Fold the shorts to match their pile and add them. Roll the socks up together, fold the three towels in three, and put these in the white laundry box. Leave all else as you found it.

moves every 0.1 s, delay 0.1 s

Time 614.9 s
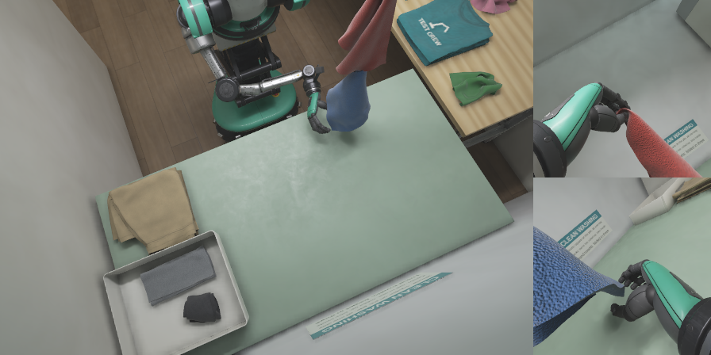C573 R557776389575527439437500422045t515517624i521577625m504577625r487577621l473580610e455775429 L566623403504550414497587550000t517455623i525442627m504447625r487452621l472450610e576697492

hold
hold
hold
hold
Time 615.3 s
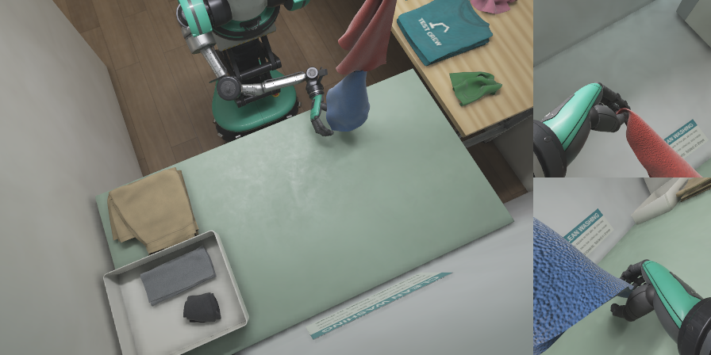C573 R560775386575527440437500422045t515517624i521577625m504577625r487577621l473580610e457772427 L566623403504550414497587550000t517455623i525442627m504447625r487452621l472450610e576697492

hold
hold
hold
Rt501503500i500499500m500499500r500498500l499497500
Rt501509499i500496500m500498500e500496497
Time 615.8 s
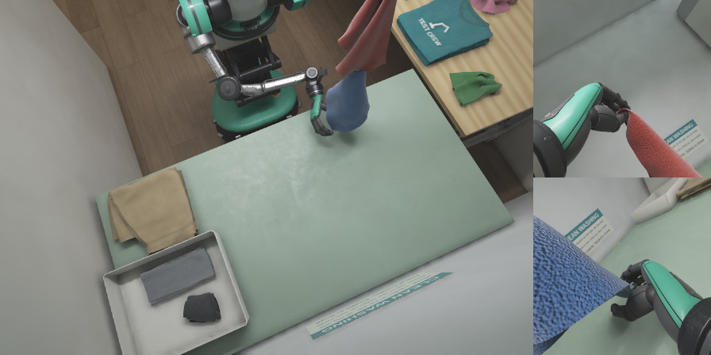C573 R560775386575527440437500422045t515517624i521577625m504577625r487577621l473580610e456772427 L566623403504550414497587550000t517455623i525442627m504447625r487452621l472450610e576697492

Rt500504500m500496500r500496500
R499499500t500509499i500495500l500497500e500493495
Rt500498501i500499500l500499500e500494496
R499499500t500506499i500496499m500498499r500495500l500494500
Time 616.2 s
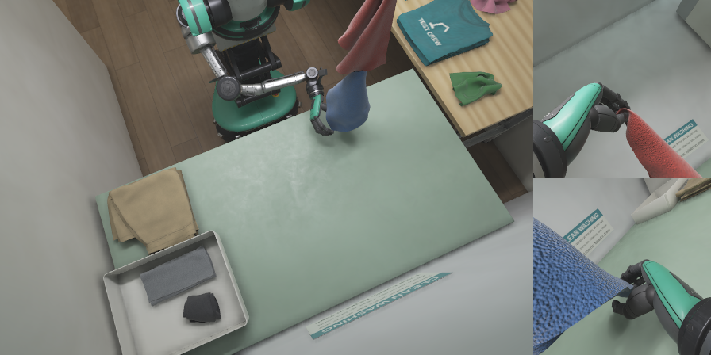C573 R559775386575527439437500422032t515525624i521572625m504573625r487573622l472576610e456771426 L566624403504550414497587550000t517455623i525442627m504447625r487452621l472450610e576697492

Rt500496500i500501500m500499500r501500500l500499500
Rt500497500r500501500
Rt500498501i500501501m500501501r500498500l500498500
Rt500507500i500497500m500499500r500498500l500499500e501495498
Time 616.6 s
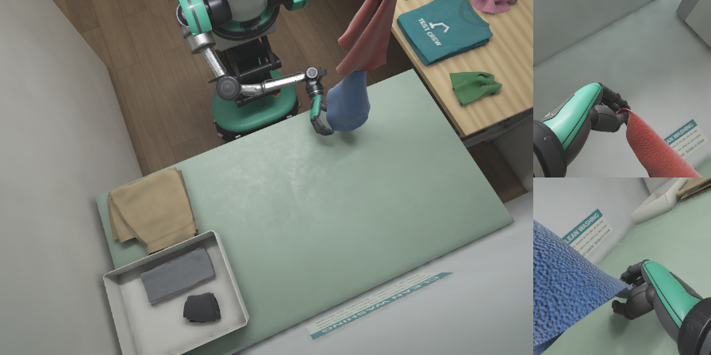C573 R559775386575527440437500422035t515523624i521572625m504572625r488573622l472574610e456770426 L566623403504550414497587550000t517455623i525442627m504447625r487452621l472450610e576697492

Rt500501500i500498500m500498500
hold
hold
Rt500501500i500498500m500497500r500498500l500498500
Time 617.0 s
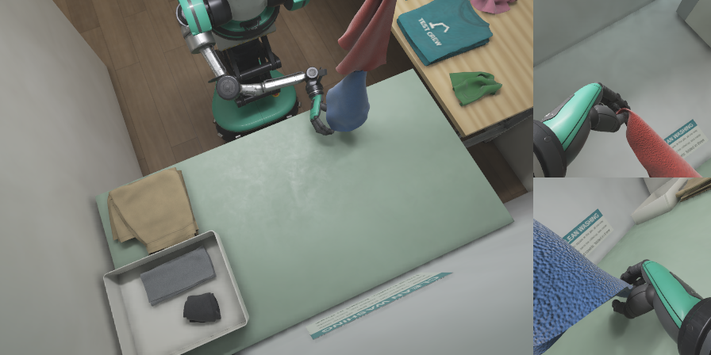C573 R559775386575527439437500422031t515524624i521570625m504571625r488570622l472573610e456768425 L566624403504550414497587550000t517455623i525442627m504447625r487452621l472450610e576697492

Rt500504500m500499500
R499499500t501513497i500494499m500497499r500495500l500494500
Rt500502500i500499500m500499500r500498500l500497500
Rt500497501r500501500l500500499
Rl500502500
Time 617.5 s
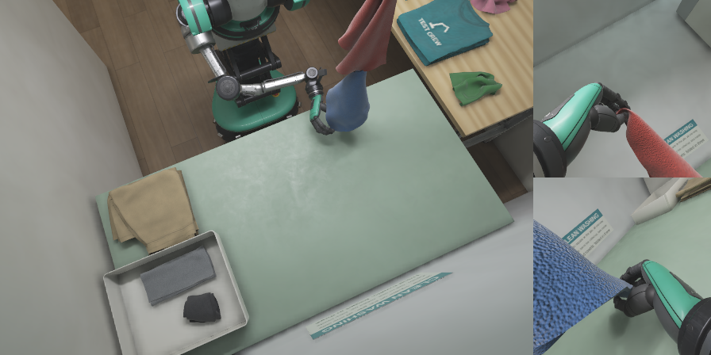C573 R559775386575527440437500422020t516532623i521566625m504568625r488566622l472568610e456769425 L566623403504550414497587550000t517455623i525442627m504447625r487452621l472450610e576697492

Rt500499500r500497500l500498500
Rt500507498i500497499m500498499r500497500
Rt500502500i500498500m500498500r500498500l500498500
Rt500503500m500499500r500498500l500498500
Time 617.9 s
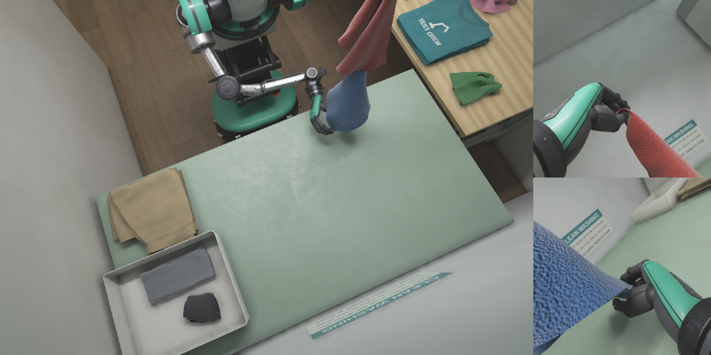C573 R559775386575527440437500422023t515529624i521567625m504568625r488565622l472568609e456769425 L566623403504550414497587550000t517455623i525442627m504447625r487452621l472450610e576697492

R499499500t501513496i500493498m500496499
Rt500499500i500499500m500498500
Rt500502500i500498500m500499500r500497500l500497500
Rt501510497i500495499m500497499l500497500
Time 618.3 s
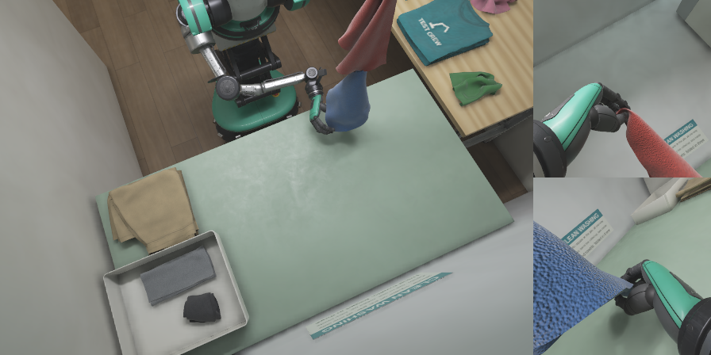C573 R559775386575527440437500422010t516537622i521562624m504564624r488564622l473566609e456769425 L566623403504550414497587550000t517455623i525442627m504447625r487452621l472450610e576697492

Rt500497501i500501500m500501500r500499500l500499500
Rt500503500i500498500m500498500r500497500l500497500
Rt501510496i499494498m500495499
Rt503525489i499486495m500491497
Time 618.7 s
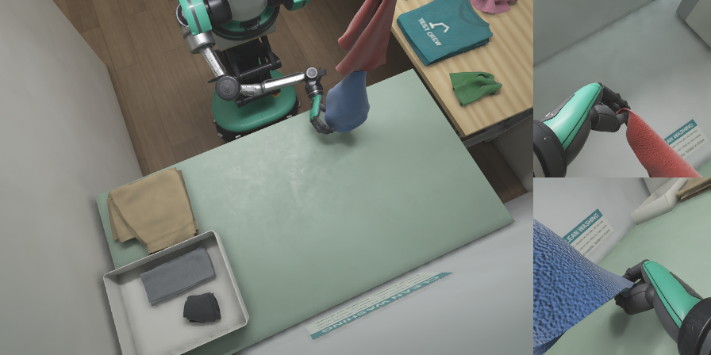C573 R559775386575527440437500422011t515537623i521561624m504564625r488561622l473563609e456769425 L566623403504550414497587550000t517455623i525442627m504447625r487452621l472450610e576697492

Rt503524488i499486495m500492497r500498500l500498500
Rm500494498r500498500l500498500
Rt503523489i500485495r500498500l500498500e500504502
Rt503523488i500484494m500495499r500498500l500498500
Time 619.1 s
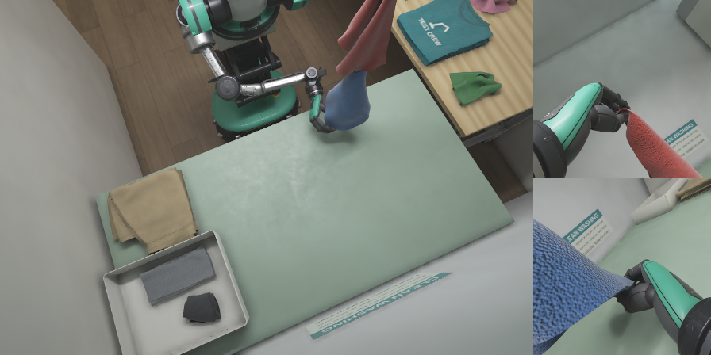C573 R559775386575527440437500422000t516543621i520559624m504557623r488558622l473560609e456769425 L566623403504550414497587550000t517455623i525442627m504447625r487452621l472450610e576697492

Rt503524487i500483494m500494498r500498500l500498500
Rt503524487m501493498r500497500l500497500
Rt503525487i499482493
hold
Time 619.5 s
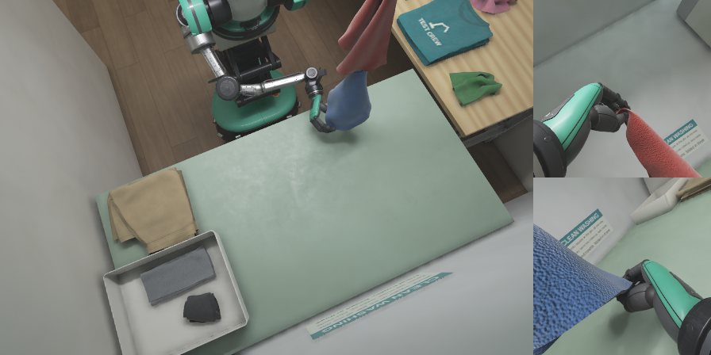C573 R559775386575527440437500422000t516544621i521558625m504556623r488556622l473557609e456770425 L566623403504550414497587550000t517455623i525442627m504447625r487452621l472450610e576697492

Rt503526487i498482493m500493498r500499500l500499500
Rt503526486m500493497r500499500l500499500
hold
Rt503527485i498480492m500493496r500498500l500498500
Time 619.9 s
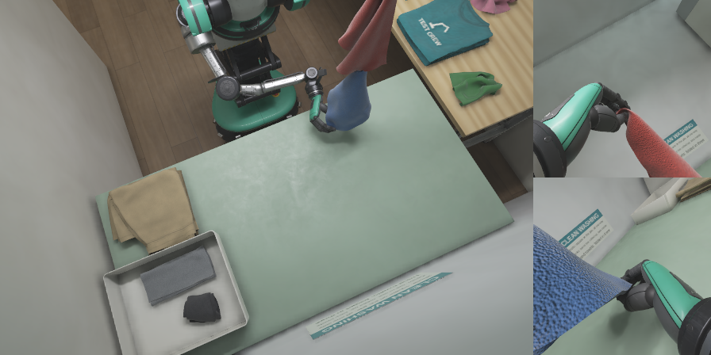C573 R559775386575527440437500422000t517544622i521558625m504555624r488553622l473555609e456770425 L566623403504550414497587550000t517455623i525442627m504447625r487452621l472450610e576697492

Rt503527486m500493497
hold
Rm501493497
hold
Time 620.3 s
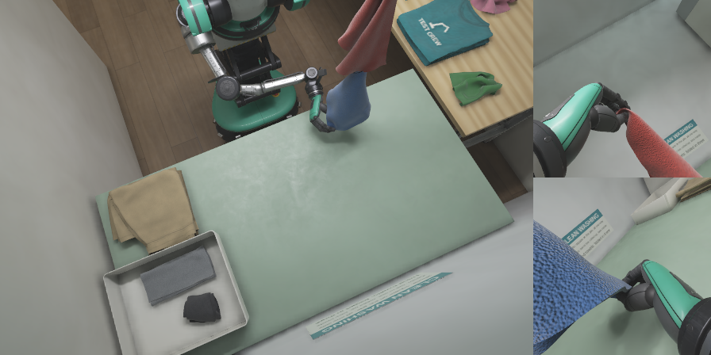C573 R559775386575527440437500422000t514544622i517558625m504554624r488552622l473553609e456770425 L566623403504550414497587550000t517455623i525442627m504447625r487452621l472450610e576697492

Rt505528485m501492497
hold
Ri503479492r500499500
Rl500499500
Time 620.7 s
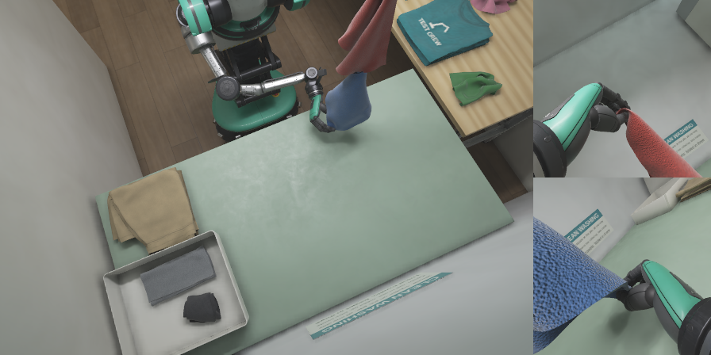C573 R559775386575527440437500422000t514544622i517558625m504555624r488551622l473553609e456770425 L566623403504550414497587550000t517455623i525442627m504447625r487452621l472450610e576697492

Ri501479491
Ri498479491m500492496
Rm500492496
Rt504528485
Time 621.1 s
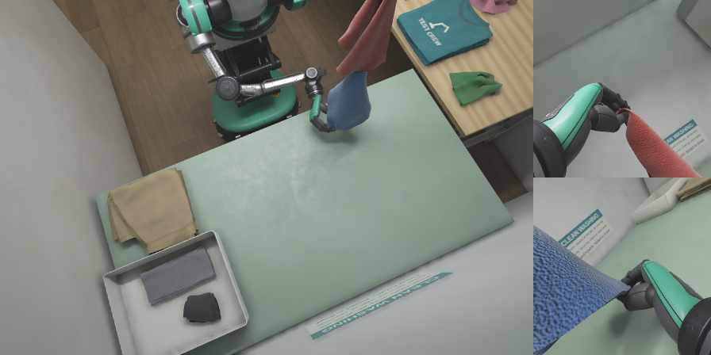C573 R559775386575527440437500422000t515544622i518558626m504553624r488550622l473552609e456770425 L566623403504550414497587550000t517455623i525442627m504447625r487452621l472450610e576697492

Rr500499500
Rl500499500
hold
hold
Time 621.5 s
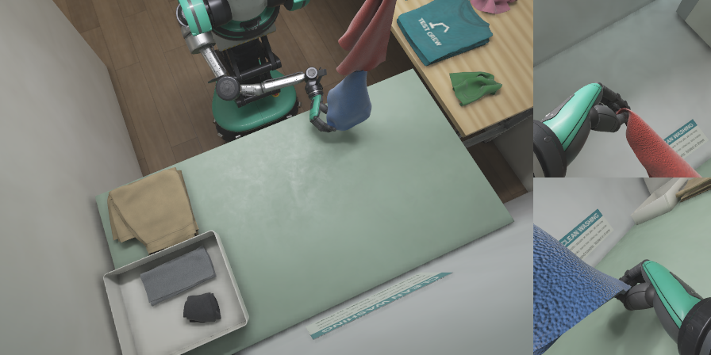C573 R559775386575527440437500422000t518544623i523558626m504552624r488550622l473552609e456770425 L566623403504550414497587550000t517455623i525442627m504447625r487452621l472450610e576697492

B501500500
B504501500
B509501500
B515502500
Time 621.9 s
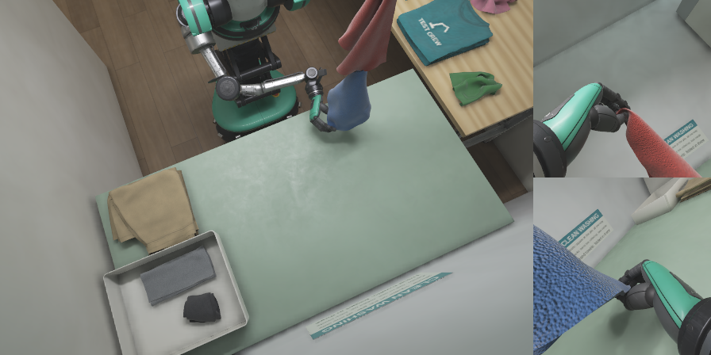C573 R559775386575527440437500422000t518544623i523558626m504552624r488549622l473551609e456770425 L566623403504550414497587550000t517455623i525442627m504447625r487452621l472450610e576697491

R500501499 B521503500
B525504500
B529504500
B532505500
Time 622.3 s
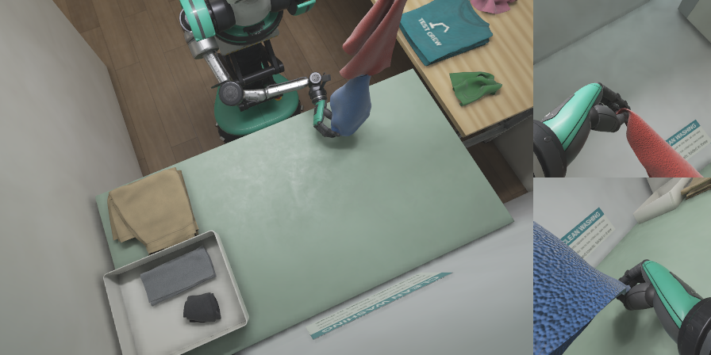C573 R562775380575527440437500422000t518544623i523558626m504552624r488549622l473551609e460770418 L569623398504550414497587550000t517455623i525442627m504447625r487452621l472450610e581697485

B535505499
B537505499
B539505500
B539506500
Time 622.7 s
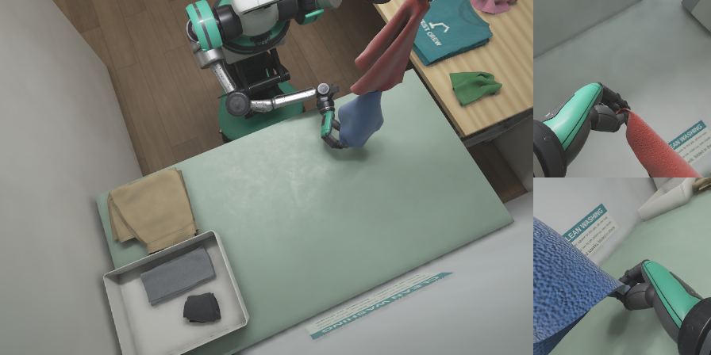C573 R570775367575527439437500422000t518544623i523558626m504552624r488549622l473551609e467770406 L577623384504550414497587550000t517455623i525442627m504447625r487452621l472450610e588697472

B538506500
B537505500
B535505500
B531504499
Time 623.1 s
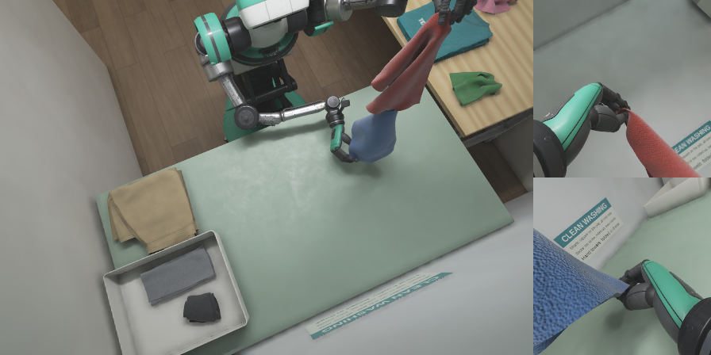C573 R579775353575527439437500422000t518544623i523558626m504552624r488549622l473551609e475770392 L586624370504550414497587550000t517455623i525442627m504447625r487452621l472450610e596697459

B527504499
B524503500
B519503500
B513502500
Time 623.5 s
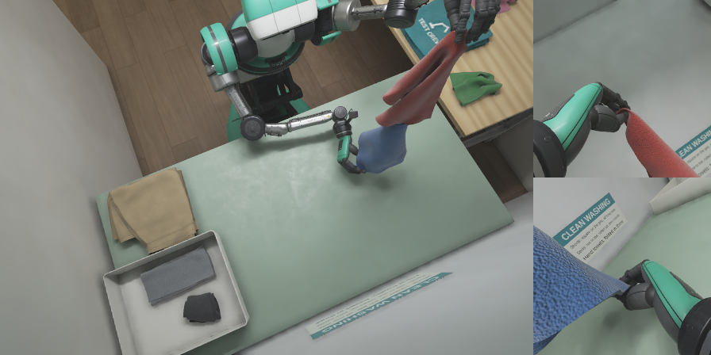C573 R584775343575527439437500422000t518544623i523558626m504552624r488549622l473551609e481770382 L592624360504550414498586550000t517455623i525442627m504447625r487452621l472450610e602697448

B508501500
hold
hold
hold
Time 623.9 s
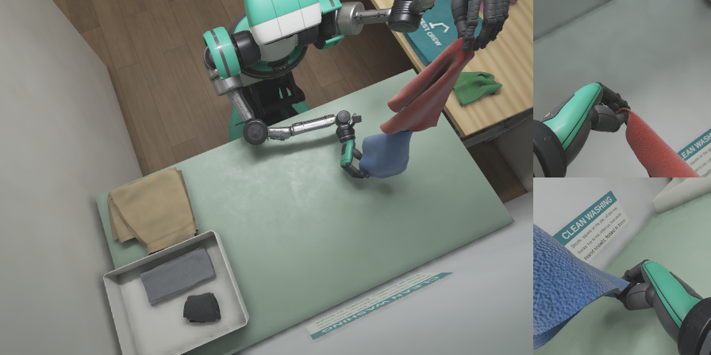C573 R587775339575527439437500422000t518544623i523558626m504552624r488549622l473551609e483770379 L594624356504550414497586550000t517455623i525442627m504447625r487452621l472450610e604697445

hold
hold
hold
hold
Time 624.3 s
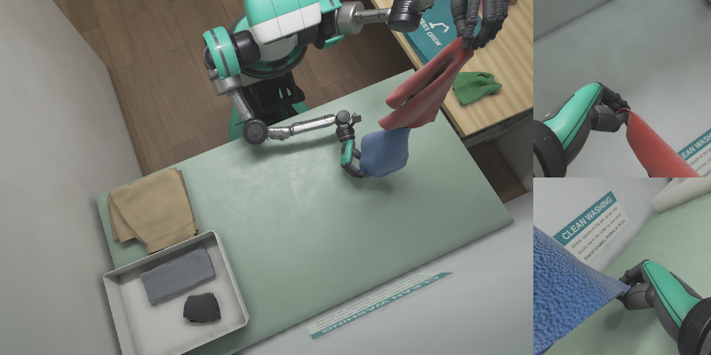C573 R586775339575527439437500422000t518544623i523558626m504552624r488549622l473551609e483770379 L594624357504550414498587550000t517455623i525442627m504447625r487452621l472450610e604697445

hold
hold
hold
hold
